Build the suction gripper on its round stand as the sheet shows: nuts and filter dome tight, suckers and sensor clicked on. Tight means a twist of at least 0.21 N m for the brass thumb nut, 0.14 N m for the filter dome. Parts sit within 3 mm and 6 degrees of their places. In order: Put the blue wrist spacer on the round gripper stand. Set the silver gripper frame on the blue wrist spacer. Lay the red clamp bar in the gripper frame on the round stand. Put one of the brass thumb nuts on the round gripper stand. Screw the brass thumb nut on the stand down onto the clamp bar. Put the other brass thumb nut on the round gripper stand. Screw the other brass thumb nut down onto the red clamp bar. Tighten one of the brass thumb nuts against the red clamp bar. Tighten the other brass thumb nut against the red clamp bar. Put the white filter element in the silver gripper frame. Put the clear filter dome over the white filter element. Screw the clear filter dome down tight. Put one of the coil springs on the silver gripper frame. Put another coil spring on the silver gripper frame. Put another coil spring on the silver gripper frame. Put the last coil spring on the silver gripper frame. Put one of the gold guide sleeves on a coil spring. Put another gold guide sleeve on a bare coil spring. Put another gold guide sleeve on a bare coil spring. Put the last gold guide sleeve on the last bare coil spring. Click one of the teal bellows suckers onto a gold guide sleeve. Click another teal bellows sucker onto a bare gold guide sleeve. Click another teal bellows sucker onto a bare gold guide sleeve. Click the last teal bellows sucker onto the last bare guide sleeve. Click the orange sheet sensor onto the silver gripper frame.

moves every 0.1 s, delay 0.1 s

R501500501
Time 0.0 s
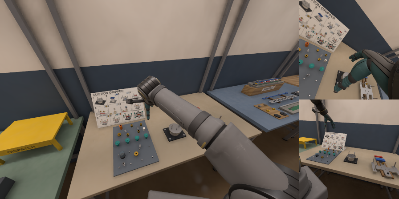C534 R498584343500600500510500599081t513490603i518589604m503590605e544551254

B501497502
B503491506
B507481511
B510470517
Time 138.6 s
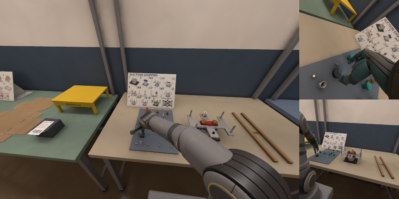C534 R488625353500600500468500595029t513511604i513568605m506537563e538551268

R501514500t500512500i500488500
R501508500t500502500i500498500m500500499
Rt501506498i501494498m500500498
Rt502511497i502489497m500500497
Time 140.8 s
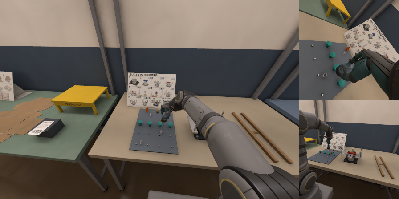C534 R522604362500600500454500589015t513520604i513559605m506538553e543550263

R574480518500491500500t501513497i501487497
R574482518500491500500
R575484518500491500500
R575486518500491500500
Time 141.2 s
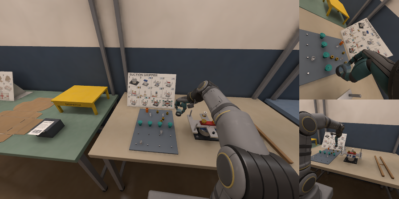C534 R547596368499600499445500583015t513521604i513558605m506538553e547551273

R575489518501491500500
R576492518501491500500
R575497518501492500500
R572507516500494500500
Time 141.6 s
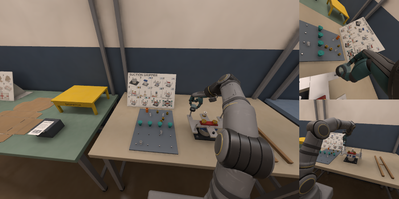C534 R570592374499600500437500578015t513521604i513558605m506538553e555558287

R564517514
R547526510
R528528506
R513521503
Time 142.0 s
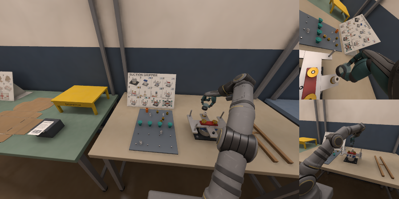C534 R590595379499600499433500574015t513521604i513558605m506538553e570574300

Rt500509498i501491498
Rt500505499i501494499
R500501500m500500501
hold
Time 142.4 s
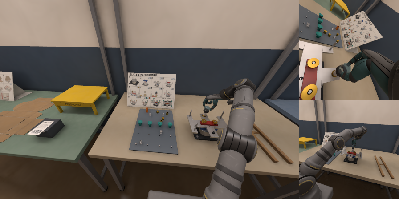C534 R593601380499600499433500574015t513520604i512559605m506538553e571575301

hold
hold
hold
R500502500
R501504501500500501500
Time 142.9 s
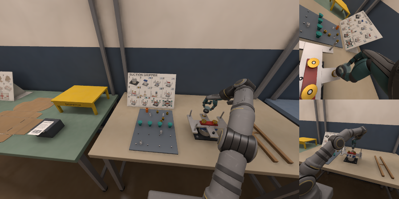C534 R593601380499600500433500574016t513520604i513559605m506538554e571575301

R501506501
R501507501500500502500
R500508500
R500508500
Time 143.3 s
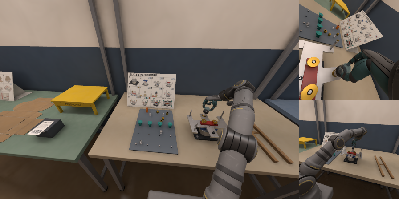C534 R593602380498600500433499574016t513520604i513559605m506538554e571575301

R500508500
R500508500
R500508500
R500508500
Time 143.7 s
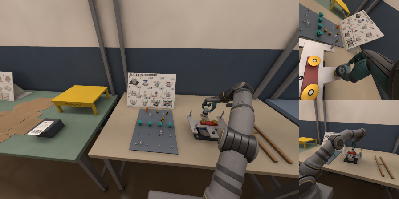C534 R593605380497600500433499574016t513520604i513559605m506538554e571574300

R500507500
R500507500
R500507500
R500507500
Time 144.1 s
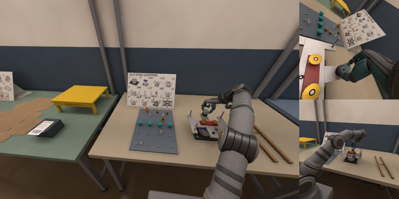C534 R593608380497600500433499574016t513520604i513559605m506538554e570573300

R500506500
hold
hold
hold
R500501501499522500500t500508498i501493498e479478488
